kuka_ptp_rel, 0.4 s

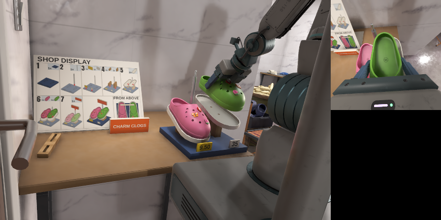R joints -88 -13 -102 141 137 6 19, 493 -86 1031, 69 6 -72, 9 -100 0, 83. Torso joints 525. Camera -249 419 1159, 89 -36 -27, -35 -93 11

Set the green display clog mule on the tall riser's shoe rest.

PTP_REL {A1 -23.05, A2 -5.38, A3 -25.21, A4 -3.51, A5 11.01, A6 5.22, A7 -14.74}
GRIP(72.7)
